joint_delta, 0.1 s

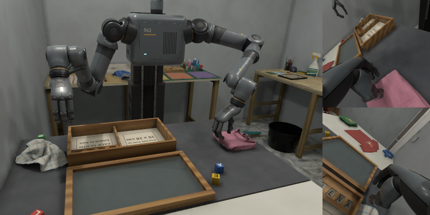R joints -6 20 26 129 33 -93 -8, 436 -438 198, -1 1 -100, 100 0 -1, 30, tips 17 24 124, 26 70 125, 6 70 125, -15 70 121. L joints 42 73 -68 116 89 -50 -46, 452 207 63, 0 18 -98, 0 98 18, 36, tips 17 -21 124, 26 -73 125, 6 -74 124, -15 -73 121. Torso joints 727. Base. Camera 1278 -391 541, -88 31 -36, 32 95 4

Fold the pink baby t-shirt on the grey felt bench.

Rt500500500i500500500m500500500r500500500 L495484490489478505507496t500499500i500501499m500502500r500500500 B500500500
